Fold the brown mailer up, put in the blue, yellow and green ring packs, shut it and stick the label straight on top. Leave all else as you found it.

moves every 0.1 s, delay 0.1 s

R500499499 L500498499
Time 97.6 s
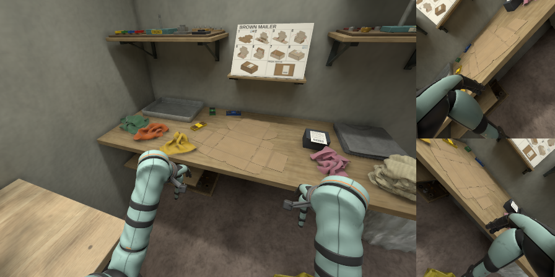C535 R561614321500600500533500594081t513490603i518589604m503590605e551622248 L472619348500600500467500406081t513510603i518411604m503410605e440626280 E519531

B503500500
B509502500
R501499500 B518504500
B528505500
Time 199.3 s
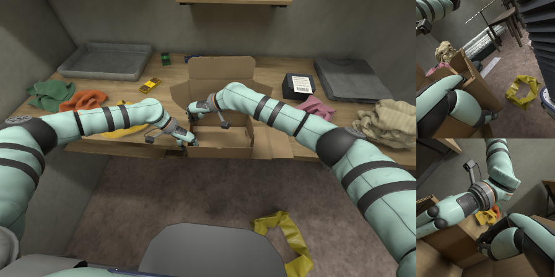C555 R481620354475596515405473517000t513538603i519546607m503541605e568578298 L478639331508598480401510509004t512472604i515455603m505456604e400572301 E506549

R503499497500502500500i499494498
R503492498
R507489496
R510486495
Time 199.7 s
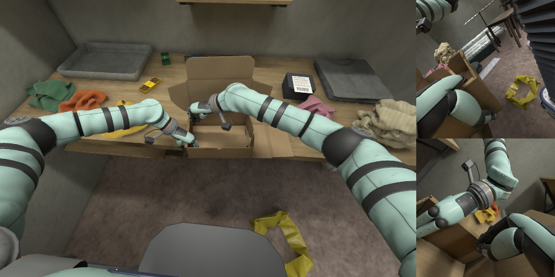C555 R483619353476596516406473520000t512537603i519543606m503541605e571578297 L478639331508598481401511510004t512472604i515455603m505456604e400572301 E506549

R512485494 L500504496498500500500
R511488495
R506493497 L500504497
hold
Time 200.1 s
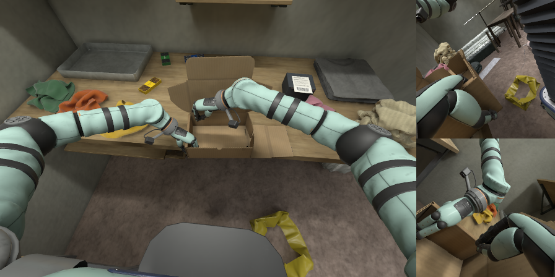C555 R488614351476596516406473520000t512537603i519543606m503541605e577575297 L478639331508598481401510510004t512472604i515455603m505456604e400572301 E506549

Rm500499499
hold
R511499496501502502500t499499500i499499500m500501500
R532497489502505505500t499488502i501509502m500508501 L500504497499501500500t505474488
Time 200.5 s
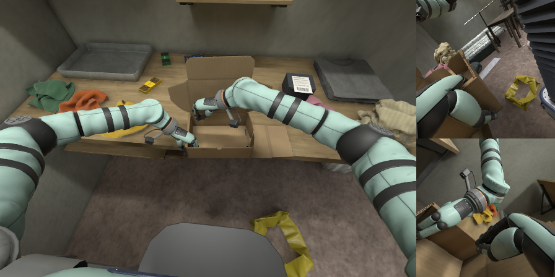C555 R488614351475596516406472520000t512537603i519543606m503541605e578575297 L478639331508598481401510510004t512472604i515455603m505456604e400572301 E506549

R548496483503506508500t499475501i501522501m499523502 L500503496499502500500
R553496481504507510500t500474501i501528500m499527502 L500503496498503500500
R553496481504507510500t500477499i499522498m500519499 L500503496498503500500
R552496481503507509500m501512499 L500503496498503499500
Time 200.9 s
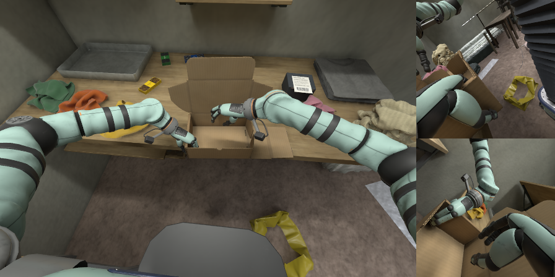C555 R508612345466591524413460528036t512515605i520565607m502563607e597578285 L477639330507598480401510513004t513471604i515455603m505456604e400572301 E506549

R552497481503507509500t500493500m501506499 L499503497499504499500
R550499481503507509500 L499503497499504500500
R549502482503507509500 L500503496498504500500
R547506482504506509500t501501500 L500503497498503500500
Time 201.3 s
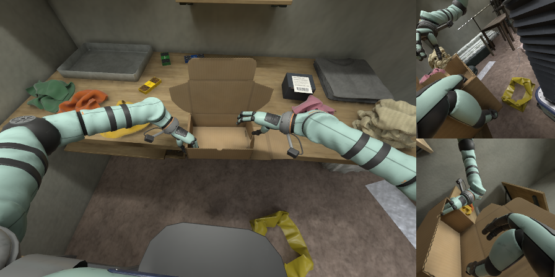C555 R531611338457584533423447535053t512506604i518572606m503571606e614581265 L478639330507598480402510519004t513471604i515455603m505456604e401573302 E506549

R545510481504506509500i499500500 L499503497499502500500
R543514480503507509500 L499503497499502500500
R541518480503507509500
R539523480503506508500
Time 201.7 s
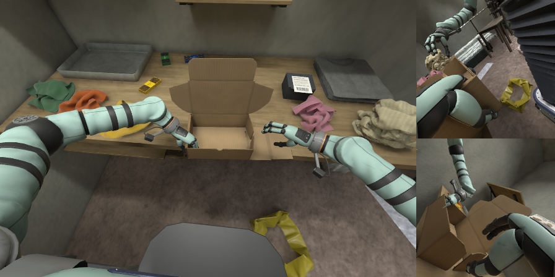C555 R550616330450576541434436539052t512507604i518572606m503572606e619590241 L478639330506598480403511522003t514471604i515455603m505456604e402573302 E506549

R538526480504506508500
R536528480504507508500
R535530479503507508500e474525470
R535530479503506507500e468527476
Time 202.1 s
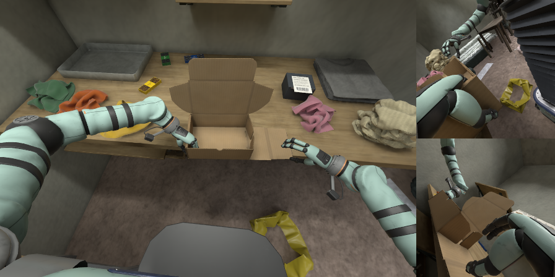C555 R567627321446567550446426541052t512507604i518572606m503572606e611602222 L478639330506598480403511522003t514471604i515455603m505456604e402573302 E506549

R535530480503506507500e464527484
R535530480503506508500e465523492
R528524483502505506500e473517499 Lt502475488i501512494
R514513490501503503500
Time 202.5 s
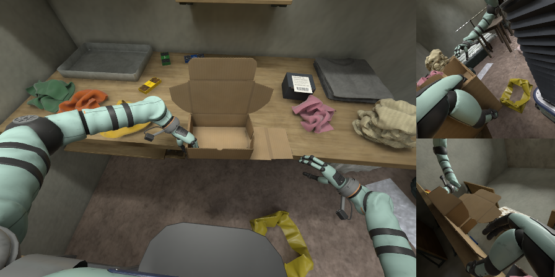C555 R582639313443558558459419541052t512507604i518572606m503572606e597613215 L478639330506598480403511522003t514471604i515455603m505456604e402573302 E506549

hold
hold
hold
hold
R496500500 L498502497
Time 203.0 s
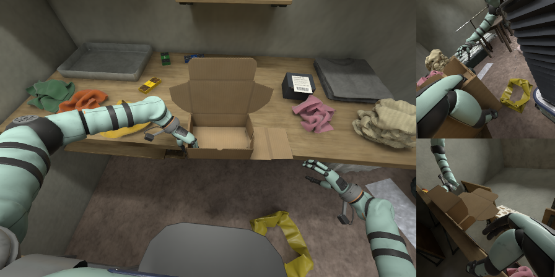C555 R584642312443557559460418542052t512507604i518572606m503572606e593615215 L478639330506598480403511522003t514471604i515455603m505456604e402573302 E506549

R493501501 L496502497
R492501501 L493502498
R492500501 L490502498
R492500501 L487502499
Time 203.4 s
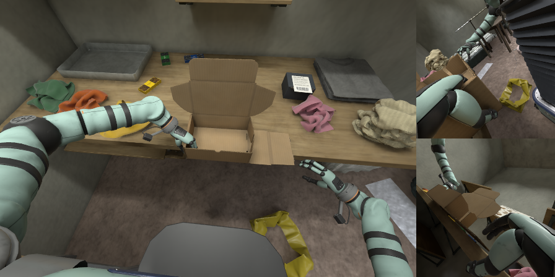C555 R582643312443557559460418542052t512507604i518572606m503572606e592616215 L476639330506598480403510522003t513471604i515455603m505455605e401573302 E506549

R491501501 L485502499
R491501501 L485502500
R492501500 L487502500i502512494m499512494
L492502499
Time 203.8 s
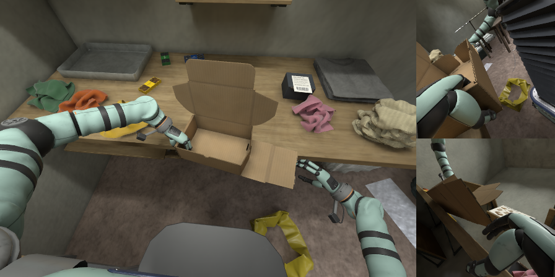C555 R578643313443557559460418542052t512507604i518572606m503572606e590617215 L471639330506598479403511522004t510471603i515455603m506454605e398572300 E506549

Li501510496m498514493
Lt507474488i498503499m496515491
Li497500500m497514492
Lt509474488i498503498m500510495
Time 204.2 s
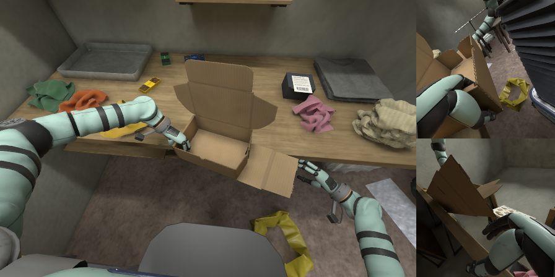C555 R578644313443557559460418542052t512507604i518572606m503572606e589617215 L470639330506598479403511522004t509471603i519456603m504454605e397572300 E506549

Li498506497m500511494
R498498500 Lt509475489i499508497m500511495
hold
Li499510496
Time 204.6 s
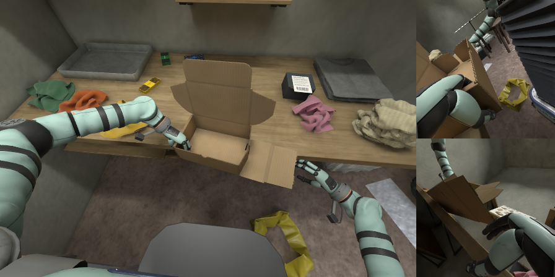C555 R577644313443557559460418542052t512507604i518572606m503572606e589617215 L470639330506598479403511523004t510470603i518455604m503453605e397572300 E506549

hold
hold
R500499499500501500500 L498502500499498500500
R501499498500503500500 L498502501499497500500
